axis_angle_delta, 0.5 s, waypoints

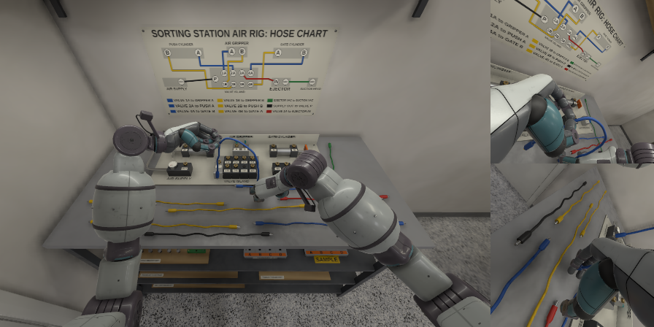R 557 -100 56, 41 -21 -89, 7 98 -20, 56, tips 21 20 153, 34 95 155, 9 97 154. L 606 80 263, -20 -92 -33, -98 15 15, 0, tips 24 -47 134, 28 -65 136, 9 -56 78. Base. Head 0 45. Camera 121 -1 663, 71 0 -71, 0 -100 0

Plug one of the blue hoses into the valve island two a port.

right position: 0.0 0.1 -1.4; rotation: 0.50 -0.19 0.85 0.1; gripper: 5.4; thumb: 0.0 0.0 0.0; index: -0.8 0.6 0.0; middle: 0.5 -0.9 -0.2
left position: -0.1 -0.4 0.1; rotation: 0.21 0.71 0.67 1.2; thumb: 0.4 -2.3 -1.4; index: 0.5 2.1 -1.6; middle: 0.0 0.0 0.1
base: 0.0 0.0 0.0
